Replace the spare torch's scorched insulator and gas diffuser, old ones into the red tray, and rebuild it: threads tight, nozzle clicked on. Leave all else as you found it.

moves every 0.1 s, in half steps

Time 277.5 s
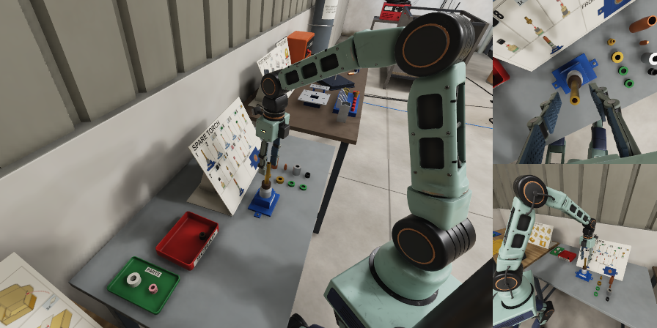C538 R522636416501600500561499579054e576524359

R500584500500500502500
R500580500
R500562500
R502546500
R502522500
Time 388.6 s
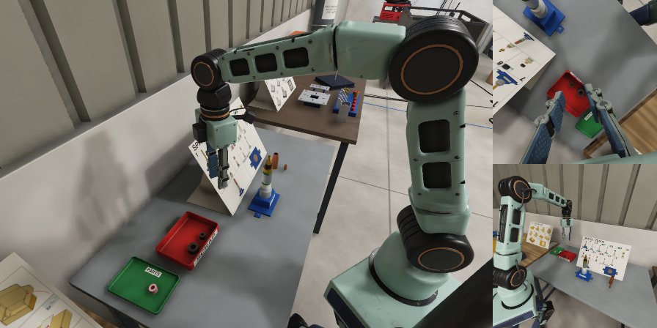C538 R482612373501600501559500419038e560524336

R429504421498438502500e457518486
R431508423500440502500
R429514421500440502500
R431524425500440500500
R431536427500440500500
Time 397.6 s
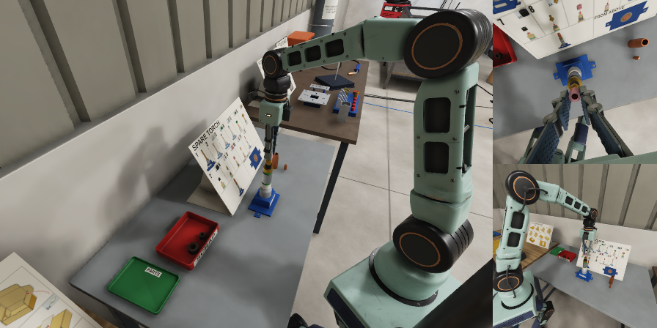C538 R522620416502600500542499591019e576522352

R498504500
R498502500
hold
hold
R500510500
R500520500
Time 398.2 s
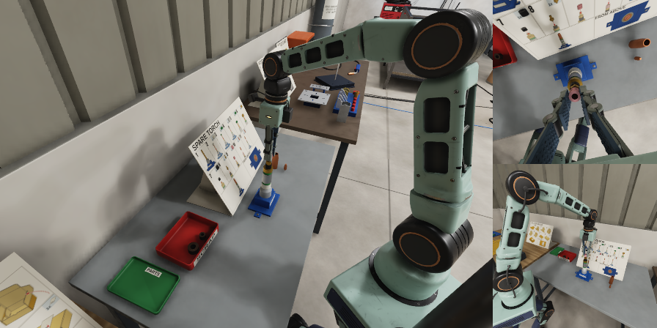C538 R522622416501600500542500591019e576522353

R500518500
R500506500500500502515
hold
hold
hold
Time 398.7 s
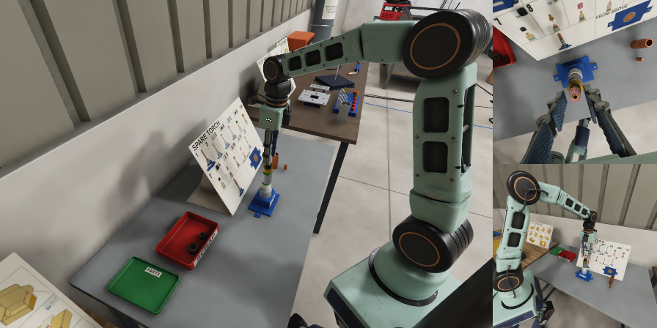C538 R522624416500600500542500591034e576522353

hold
hold
R500480500
R502460502
R506448512500504500500
R513452527500506500497
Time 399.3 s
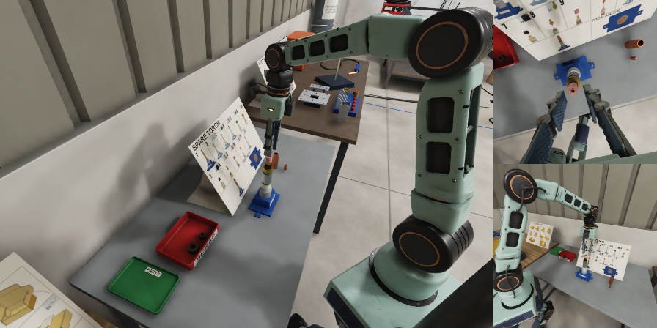C538 R523615418500600500543500590034e577521352

R526470553500508498500
R539490576500508498500
R548506592500506500500
R550516596500506500500
R548526592500508500500
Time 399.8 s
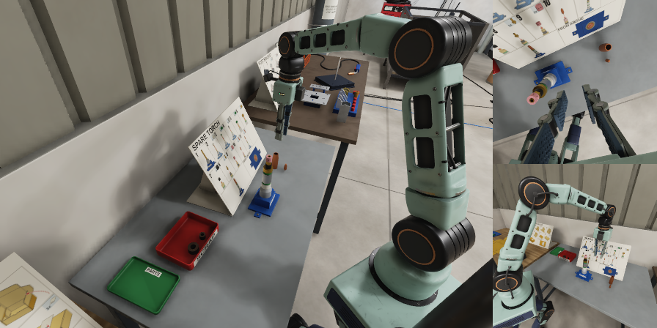C538 R535615439500600499549500587031e576525362

R546538590502508500500
R544552584502506500500
R537566577502506500500
R531582565502508500500
R526588551502508502500
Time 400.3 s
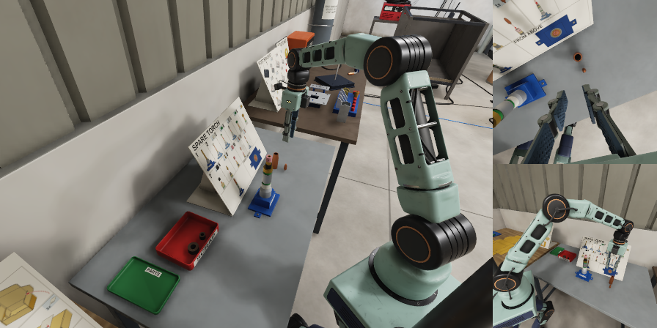C538 R545632459500600499555501583031e575536379

R520594539502508502500
R513602529502508500500
R507602516502506500500
R504598508502506500500
R502578504502506500500
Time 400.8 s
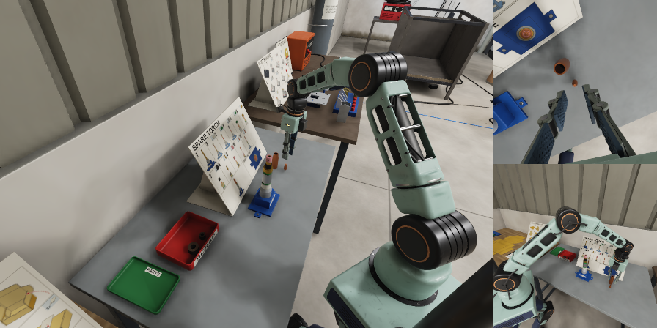C538 R548656465500600500560500580031e573547390

R498554500
R498526498
hold
R500500500
hold
R500502500
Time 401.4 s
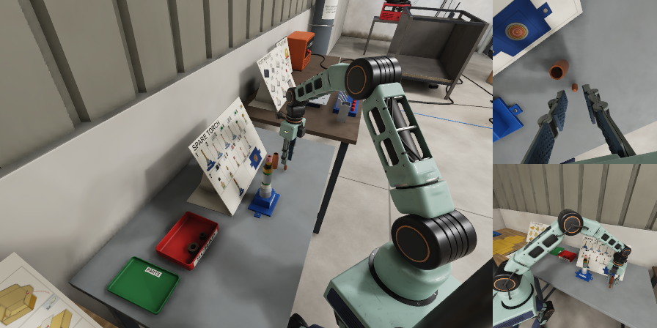C538 R548664465500600500561500579031e572549392

R500512500
R500524500
R500536500
R500538500
R500534500
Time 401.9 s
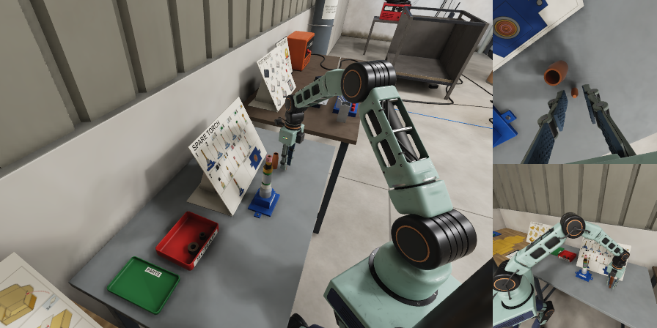C538 R548671465500600500561500579031e571552394

R500524500
R498512500
hold
R500502500
R500500500500500500469
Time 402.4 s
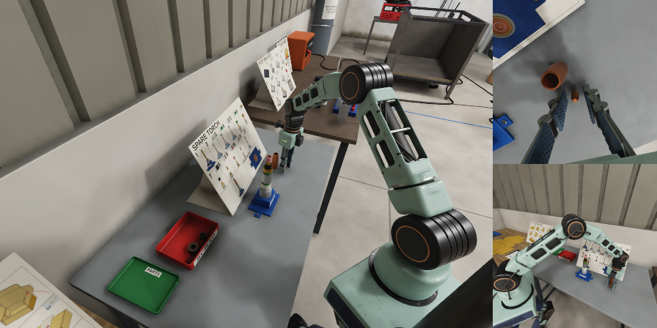C538 R548674465500600500561500579030e571554395

hold
R500500500
hold
hold
hold
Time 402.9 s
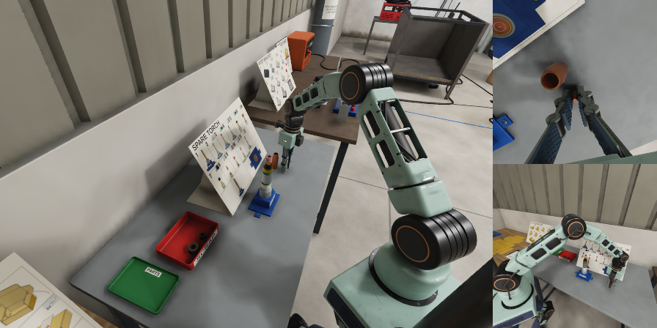C538 R548674465500600500561500579011e571554395

hold
hold
R500478500
R500454500500490500500
R500424500500454500500
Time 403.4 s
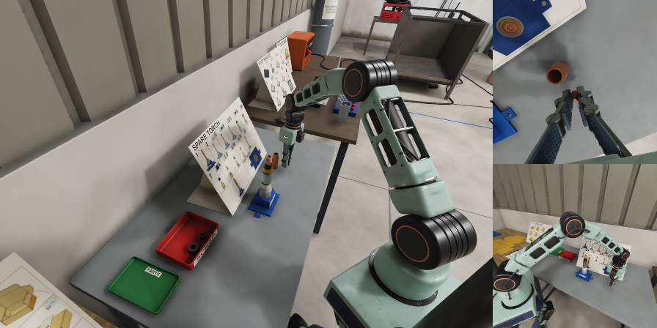C538 R548667465500600500555500583011e572552394

R500404498500416500500
R500392494500400500500
R496392488500398498500
R489392480500398498500
R485394471500396498500
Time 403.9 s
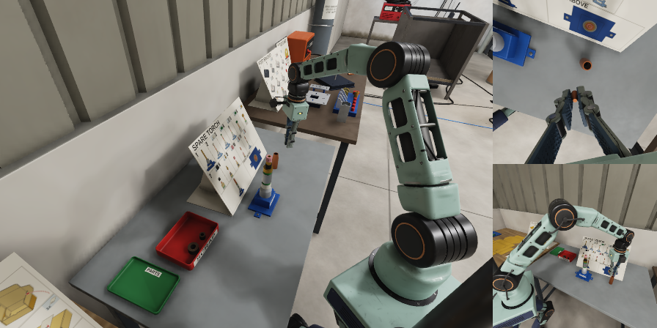C538 R546638462500600501466499594011e581541386

R478400457500396500500
R472408445498396500500
R465422431498394498500
R459438422500396498500
R454452410500396498500
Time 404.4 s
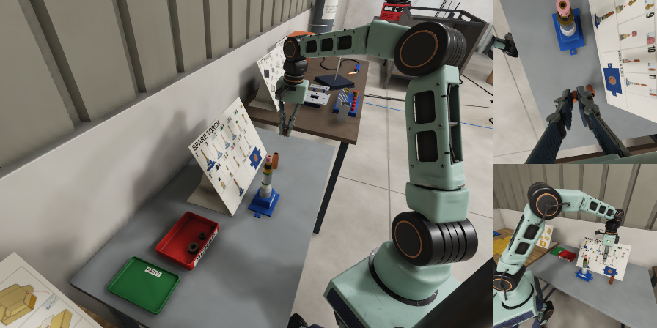C538 R537617444500600501403500524011e585530374

R452462406498398498500
R450478404498396500500
R450488408498400500500
R465494431498422500500
R480500461498448500500
